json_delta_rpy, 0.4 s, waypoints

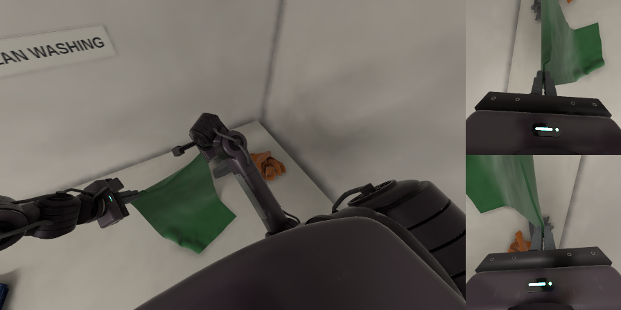R 531 -132 1136, 42 0 -91, 89 17 41, 4. L 472 122 1135, 42 -42 -80, -90 -10 -42, 4. Base. Head -28 52. Camera 122 -34 1642, 54 -29 -79, -47 -88 0

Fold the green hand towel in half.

{"right": {"position": {"x": 0.0, "y": 0.2, "z": 0.5}, "grip": 0.06}, "left": {"position": {"x": 0.4, "y": 0.2, "z": 0.3}, "rotation": {"roll": 0.0, "pitch": -0.2, "yaw": 0.1}, "grip": 0.00}, "head": {"pan": 0.1, "tilt": 0.0}}
